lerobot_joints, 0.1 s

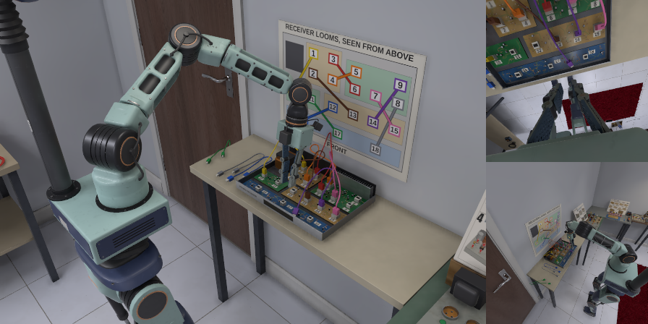R joints -23 62 -60 92 -130 -70 -51, 500 -141 154, -19 -1 -98, 2 -100 0, 22. Torso joints 445. Base. Camera -343 -969 991, 53 65 -55, 75 -66 -6
{"j1.pos": -23.3, "j2.pos": 62.4, "j3.pos": -60.5, "j4.pos": 91.9, "j5.pos": -130.1, "j6.pos": -69.8, "j7.pos": -50.8, "grip.pos": 16, "t1.pos": 444.6, "forward.pos": 0.0, "left.pos": 0.0, "turn_left.pos": 0.0}

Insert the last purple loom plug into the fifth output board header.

{"j1.pos": -24.3, "j2.pos": 66.9, "j3.pos": -64.1, "j4.pos": 91.3, "j5.pos": -125.2, "j6.pos": -71.5, "j7.pos": -58.8, "grip.pos": 16, "t1.pos": 444.3, "forward.pos": 0.1, "left.pos": -0.2, "turn_left.pos": 0.0}
